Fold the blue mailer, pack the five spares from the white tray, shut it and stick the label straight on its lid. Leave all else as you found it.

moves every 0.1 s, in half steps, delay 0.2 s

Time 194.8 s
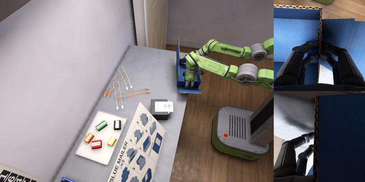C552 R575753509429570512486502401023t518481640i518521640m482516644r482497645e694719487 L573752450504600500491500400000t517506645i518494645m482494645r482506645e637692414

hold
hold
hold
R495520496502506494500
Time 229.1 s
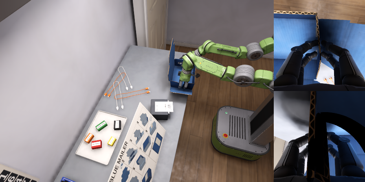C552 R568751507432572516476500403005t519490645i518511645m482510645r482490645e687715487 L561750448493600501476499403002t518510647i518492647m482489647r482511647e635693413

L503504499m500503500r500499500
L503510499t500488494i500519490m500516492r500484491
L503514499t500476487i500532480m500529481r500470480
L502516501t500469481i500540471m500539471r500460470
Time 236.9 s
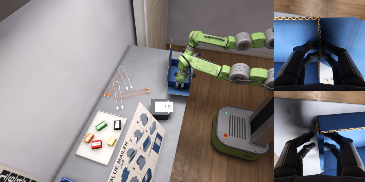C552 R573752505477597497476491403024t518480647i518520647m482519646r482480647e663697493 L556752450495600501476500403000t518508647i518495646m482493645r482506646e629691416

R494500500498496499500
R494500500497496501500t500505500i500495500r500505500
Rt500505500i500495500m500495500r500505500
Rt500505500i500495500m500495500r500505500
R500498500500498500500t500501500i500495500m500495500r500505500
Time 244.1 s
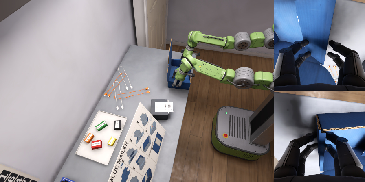C552 R571752505477597495479490403002t518490646i518509646m482509645r482491646e662697494 L550744455479595525479521405052t518532647i518464647m482468646r482532647e634694410

Li500506499
L501502498t500497500i500502499m500502500r500497500
L502510494500506506500t500495500i500501499m500505500r500495500
L503518493499510513500t500495500r500495500
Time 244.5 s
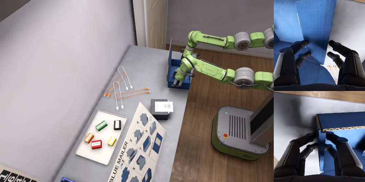C552 R571752505477597495479490403002t518490646i518509646m482509645r482491646e662697494 L550744455479594525479521404051t518531647i518465647m482468646r482531647e634694410

L505522493497508516500t500495500i500501500m500505500r500495500
L502522494499502519500t500495500i500501500m500504500r500495500
L502518494500500520500t500495500i500500501m500504500r500495500
L502514494500498520500t500495500m500499500r500495500
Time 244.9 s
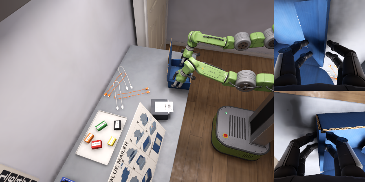C552 R571752505477597495479490403002t518490646i518509646m482509645r482491646e662697494 L550748454470592526473518405045t518525647i518464646m482474646r482525647e639700408

L502508494500498520500t500495500m500499500r500495500
L500506494500498520500t500495500i500501500r500495500
Rr500537476 L500504494500498520500t500500499i500501500r500495500
L500502494500498522500t500502500r500495500
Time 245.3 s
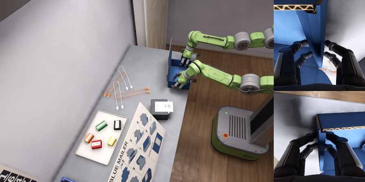C552 R571752505477597495479490403002t518490646i518509646m482509645r482491646e662697494 L549750452458587526472514405041t518519647i518462647m482473646r482520647e646706406

L500502496500498522500i500501500r500495500
L500504496500498520500i500501500m500500501r500495500
L498504495501498518500i500501500m500500501r500495500
L498502495499496513500t500493498i500510499m500509498r500491497
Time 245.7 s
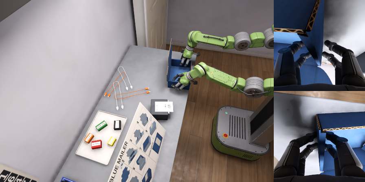C552 R571752505477597495479490403002t518490646i518509646m482509645r482490646e662697494 L549750452445580526471511405044t518521647i518461647m482472647r482515647e653710403

L499500497498496510500t500482493i500528493m500527490r500477488
L499500497497496507500t500473486i500543485m500540480r500465477
Lt500477487i500540483m500539479r500465475
Lt500483490i500534486m500535481
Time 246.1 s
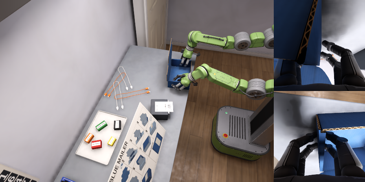C552 R571752505477597495479490403002t518490646i518509646m482509645r482490646e662697494 L548751451439576523473508404020t518509643i518473645m482480645r482509645e656712403

Li500527489m500532483
Rt500528482i500462471 Lt500488493i500517493m500526487r500471480
hold
Li500518492
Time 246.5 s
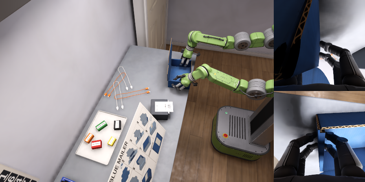C552 R572752505477597495479490403002t518490646i518508646m482509645r482490646e662697494 L548751450439576522473507404003t518505640i518486641m482486642r482505642e656712403

L503498503499500502500t500490495i500515494m500524489r500475484
L503500503498496506500t500494498i500509497m500518493r500480489
L504500506496494509500t500498500i500505499m500513496r500484492
L504500506495492511500t500499500i500501500m500510497r500487493
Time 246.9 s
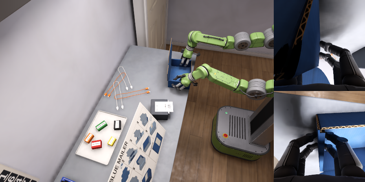C552 R572752505477597495479490403002t518490645i518508645m482509645r482490646e662697494 L548751450437575521474505404004t518506641i518486642m482485643r482505643e656713403

L504500506495492513500t500500501i500499500m500507497r500489494
L502502505497496512500t500501500i500497501m500505498r500490494
L500506504498498510500t500501500i500496501m500504498
L500508504500498511500t500501500i500495502m500503499r500491495
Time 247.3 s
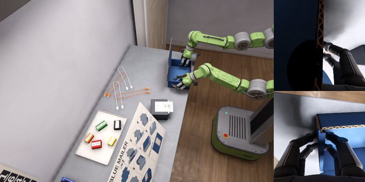C552 R572752505477597495479490403002t518490645i518508645m482509645r482490646e662697494 L548751451431570515479500402008t518508643i518484642m482485644r482506644e659714403

L500508506502498510500m500502500
L500512504502500510500t500501501i500497501m500501500r500492496
L500516504500500511500
L500522504500498511500t500498500i500503500m500508498r500490496
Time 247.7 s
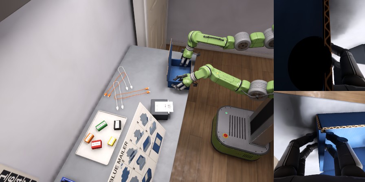C552 R572752505477597495479490403002t518490645i518508645m482509645r482490646e662697494 L548752451427566515480500402013t518509643i518480644m482485644r482507644e660715403

L498526504501498513500t500495499i500504499m500509497r500487496
Lt500495499
hold
Ri501462472m501463475r501537477
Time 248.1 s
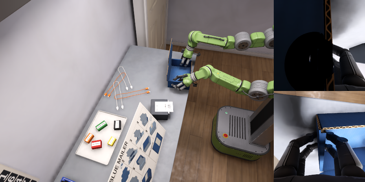C552 R572752505477597495479490403002t518490645i518508645m482509645r482490646e662697494 L547751451426565515479499402010t518508644i518482643m482486644r482507645e660716403

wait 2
L501520503501498509500t500498500m500504499r500494498
L504514502500498506500t500500499m500501500r500499500
L506506500500498504500t500501500i500499500m500499500r500501500
L507500499501500503500t500502500i500498500m500498500r500501500
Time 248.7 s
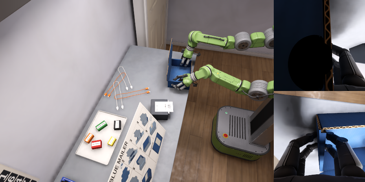C552 R572752505477597495479490403002t518490645i518508646m482509645r482490646e662697494 L548751451426566515479499402009t518508644i518483643m482485644r482507645e660715403

L507494499502502501500t500502500i500497500m500497500r500502499
L507490499502502501500t500502500i500497500
L505486498503502499500i500499500m500499500r500501499
L505486498502502494500i500502500m500502500
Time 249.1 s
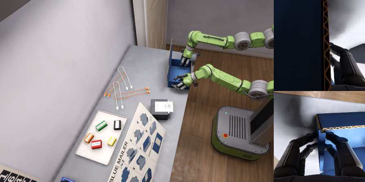C552 R572752505477597495479490403002t518490645i518508646m482509645r482490646e662697494 L549751451428567516478500402014t518511644i518481643m482483644r482510645e661715402

L510492496501502483500i500504500m500503500
L518498494499502471500i500505500
L519498495498502464500t500505501i500502502m500500501r500505501
Re497498501 L522500494495500461500t500506501i500499502m500497501r500508501e455474518
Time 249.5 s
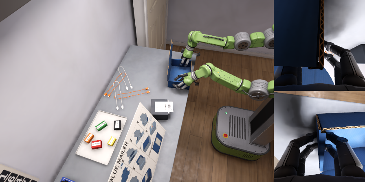C552 R572752505477597495479490403002t518490645i518508646m482509645r482490646e662697494 L551749450436575518477503403012t518512644i518483643m482485645r482511645e658713403

L522500494496500459500t500506501i500497502
L522502494496502457500t500504502i500497502m500497501r500505501
L522502494496502457500
L520500493495500461500t500502501m500498501r500502501
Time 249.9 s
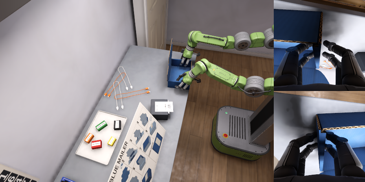C552 R572752505477597495479490403002t518490645i518508646m482509645r482490646e662697494 L556750449460590515478507403020t518518646i518482645m482482646r482518646e650707406

L512498496496500474500
Lr500501500
L503500499
L503500499501500498500
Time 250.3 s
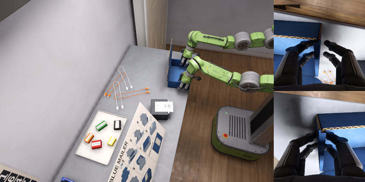C552 R572752505477597495479490403002t518490645i518508646m482509645r482490646e662697494 L559751448478597513479508403023t518520647i518480646m482481646r482520647e643701408

hold
hold
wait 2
R501504498 L503464499
L503428499497502501500
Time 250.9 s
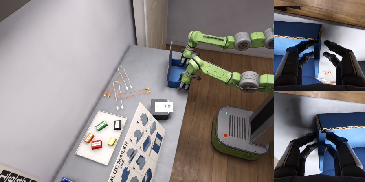C552 R572752505477597495479490403002t518490645i518508646m482509645r482490646e662697494 L560751448478597513479509403023t518520647i518480646m482480646r482520646e643701408

R500504500 L503412499
R500502500499500502500 L506418496498502499500
R500500500 L519440482497502497500
R500500500 L532464466496504494500
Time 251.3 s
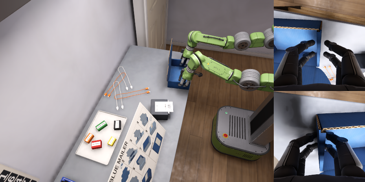C552 R571752505477597495479490403002t518490645i518509646m482509645r482490646e662697494 L560737448478597512478507403024t518520647i518480646m482480646r482520646e642694409

R499498497 L543486449494506493500
R494496493500502500500 L550500438493506491500
R480494481500504500500 L554506434492506488500
R467496471500508500500 L554506434492506488500
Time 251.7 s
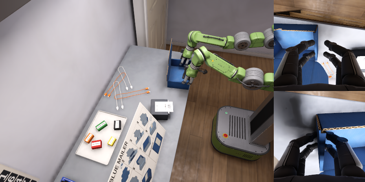C552 R571752505476597495479490403002t518490645i518509646m482509645r482490646e661696494 L567730440481598510475505403024t518520647i518480646m482480646r482520646e647693404

R458496465500508500500 L554508434492506488500
R458496465499508502500 L556508434492506488500
R462498467499508502500 L556508433492506488500
R469498472499508502500 L552508439491506490500
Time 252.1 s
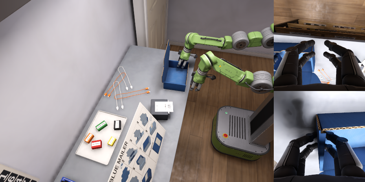C552 R563752499477597496474490404002t518490645i518509646m482509645r482490646e654692491 L578732426489599506471502404023t518520647i518480646m482480646r482520646e656693398

R482500481 L533506462494504493500
R493502495499502502500t499528483i501462472m501463475r501537477 L514502487
R500502500i501462472m501463475r501537477
Ri501462472m501463475r501537477
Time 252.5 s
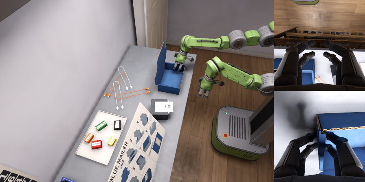C552 R557752494476597497470490405002t518490645i518509646m482509645r482490646e649689489 L586733415494600502468500405023t518520647i518480646m482480646r482520646e661693396

Ri501462472m501463475r501536477
Ri501462472m501463475r501536477
Rt500522488i501469480m501470483r501529484 Lt500503500i500497500m500497500r500503500
Rt500508497i500488495m500489496r500511496 Lt500509500i500491500m500491500r500509500
R502498501t500499500i500500501m500501500r500500501 Lt500514500i500486500m500486500r500514500
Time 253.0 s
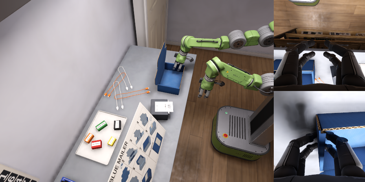C552 R557752494476597497470490405003t518490645i518509646m482509645r482490646e649689489 L586733416495600501468500405024t518520647i518480646m482480646r482520646e661693396

R502498501t500499500i500501500r500499500 Lt500511500
R502492501t500498499i500501499m500501499r500499499
R504468500500502500500t500498499i500501499m500501499r500498499
R508438497501502503500t500495500i500507500m500505500r500493500
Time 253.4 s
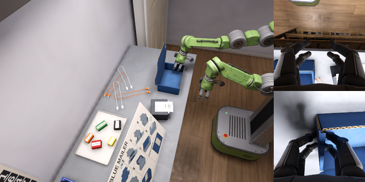C552 R557752494476597497470489405008t518487646i518511646m482512646r482488647e649689489 L586733416495600501468500405050t518533647i518467647m482467647r482533647e661693396

R510420496t500490501i500512500m500511500r500489500
R514418497501500503500t501491501i500510500m500511500r500491500e505484498
R526428505504494502500t501495500i500506500m500506500r500495500
R541446511506486500500
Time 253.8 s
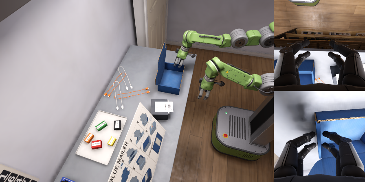C552 R558737494474596498469490406026t518479646i518520646m482520646r482479646e652686489 L587733416495600501468500405052t518534647i518466646m482466647r482534647e661693396

R563470520510474498500t500501500
R582490528513464495500
R593500532515458495500
R593502532515456495500
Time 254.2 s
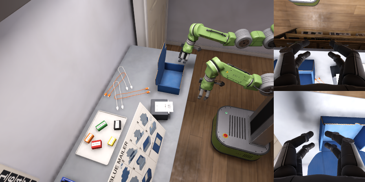C552 R570730497474597500486496401028t518478646i518522646m482522646r482478646e661689489 L586733416495600502468500405052t518534647i518466646m482466647r482534647e661693396

R593502531515458495500
R593502532516458494500
R591504532516458494500
R591504532515458495500
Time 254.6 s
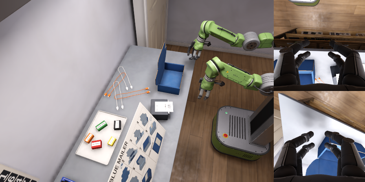C552 R590730504475597503517508402028t518478646i518522646m482522646r482478646e677696490 L587733416495600502468500405052t518534647i518466646m482466647r482534647e661693396

R593504531517456496500
R588502528515460495500 L503498499
R557502520510476496500
R521500507504490495500
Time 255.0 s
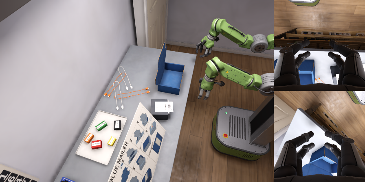C552 R609731510475597507545518413028t518478646i518522646m482522646r482478646e692702489 L587733416495600501468500405052t518534647i518466646m482466647r482534647e661693396

hold
R500500500
hold
hold
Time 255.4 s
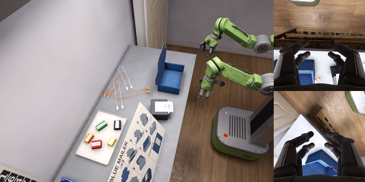C552 R611731511477597507550518415028t518478646i518522646m482522646r482478646e694702489 L586733416495600501468500405052t518534647i518466646m482466647r482534647e661693396

R506498500 L505498498
hold
hold
hold
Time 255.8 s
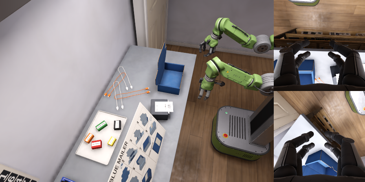C552 R612731511477597507550518415028t518478646i518522646m482522646r482478646e694702489 L587733415495600501468500405052t518534647i518466646m482466647r482534647e661693396

R503496499 L503496499
R503486499 L503486499
R503476499 L503476499
hold
hold
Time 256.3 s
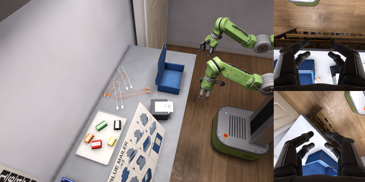C552 R612729511477597507550518415028t518478646i518522646m482522646r482478646e693700489 L587731415495600501468500405052t518534647i518466646m482466647r482534647e661693396

hold
hold
hold
hold
hold
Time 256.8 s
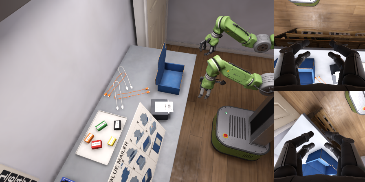C552 R612728511477597507550518415028t518478646i518522646m482522646r482478646e693700489 L587730415495600501468500405052t518534647i518466646m482466647r482534647e661693396

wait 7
B500504496
B499510489
B498517481
B497523474
B497529467
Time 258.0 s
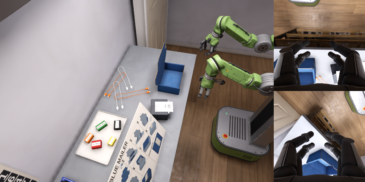C552 R613728512478597508547518414028t518478646i518522646m482522646r482478646e694700486 L586730416495600501465499406052t518534647i518466646m482466647r482534647e659693394

B497535461
B496541454
B496547448
B496551443
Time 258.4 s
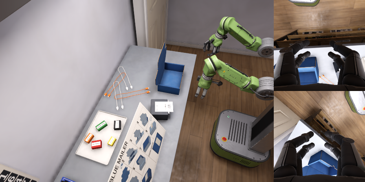C552 R619728508478597511537518409028t518478646i518522646m482522646r482478646e697700474 L581730417495600502455500411052t518534647i518466646m482466647r482534647e651693386

B496556438
B496559433
B496563429
B496565427
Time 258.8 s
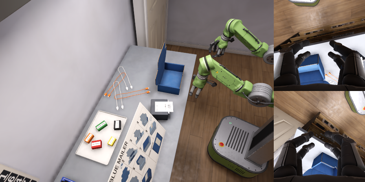C552 R629728502481597514520518404028t518478646i518522646m482522646r482478646e698700454 L574730419495600503439500420052t518534647i518466646m482466647r482534647e638693377

B496568425
B496569423
B496569422
B496569422
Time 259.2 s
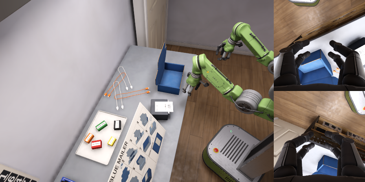C552 R638728492484597518498518402028t518478646i518522646m482522646r482478646e695700431 L566730423496600504423500436052t518534647i518466646m482466647r482534647e619693368

B496570422
B496569423
B496566425
B496564428
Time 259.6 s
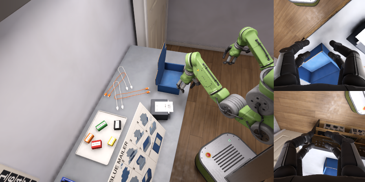C552 R645728481489597521475518405028t518478646i518522646m482522646r482478646e687700407 L559730430497600505411500455052t518534647i518466646m482466647r482534647e598693364

B496561432
B496557436
B496553441
B496549445
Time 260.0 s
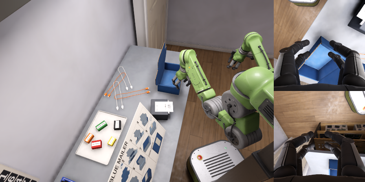C552 R648728469494597523457518412028t518478646i518522646m482522646r482478646e675700389 L554730437498600505403500474052t518534647i518466646m482466647r482534647e579693365

B497543451
B497538457
B497532465
B497526471
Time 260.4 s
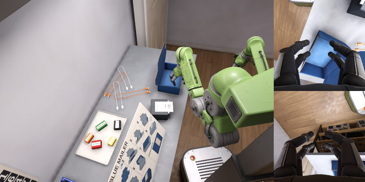C552 R649728461497597524444518419028t518478646i518522646m482522646r482478646e664700377 L552730443499600505401500489052t518534647i518466646m482466647r482534647e566693368

B498519478
B498513485
B499506493
hold
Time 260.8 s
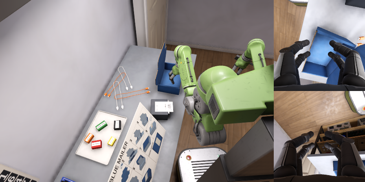C552 R650728456499597524438518423028t518478646i518522646m482522646r482478646e658700372 L551730445500600505400500496052t518534647i518466646m482466647r482534647e559693370

hold
hold
hold
hold
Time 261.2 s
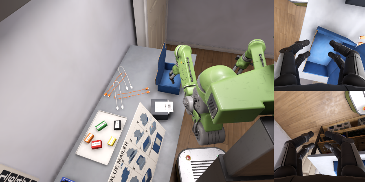C552 R650728456499597524438518424028t518478646i518522646m482522646r482478646e658700372 L552730446499600505400500496052t518534647i518466646m482466647r482534647e559693370

hold
hold
R501500498 L501500498
Re499494497 Le500502500
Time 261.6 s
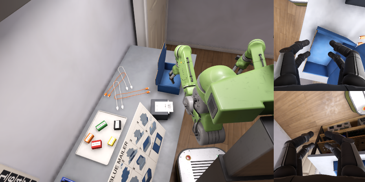C552 R650728456499597524438518424028t518478646i518522646m482522646r482478646e658700372 L551730445500600505400500496052t518534647i518466646m482466647r482534647e559693370

R501500498e500490496 Le500498500
Re500492496 Le501494498
Re499496497 Le501496498
hold
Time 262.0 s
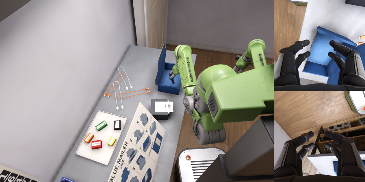C552 R650728456499597524438518424028t518478646i518522646m482522646r482478646e658699371 L551730445499600505400500496052t518534647i518466646m482466647r482534647e559692369

Re500498500 L501500498e500500500
Le500496500
hold
hold
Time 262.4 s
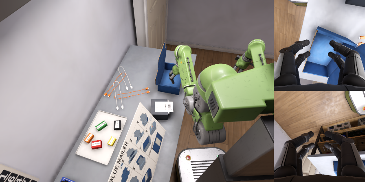C552 R650728456499597524438518424028t518478646i518522646m482522646r482478646e658698371 L551730445500600505400500496052t518534647i518466646m482466647r482534647e559692369

hold
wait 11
R493502512502482520500e499498502 L508498523e499506528
R487506525505464539500e508494506 L515498547e500506552
R486508533506456548500 L518498560
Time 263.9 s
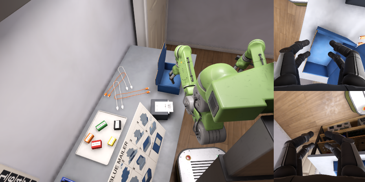C552 R650728457497597524439517423028t518478646i518522646m482522646r482478646e659698371 L551730446500600505400500496052t518534647i518466646m482466647r482534647e559692371

R485508537506456548500 L520500561
R485508535508456549500 L521500559
R484506532508456549500 L517498553
R484506532507456551500 L511496531
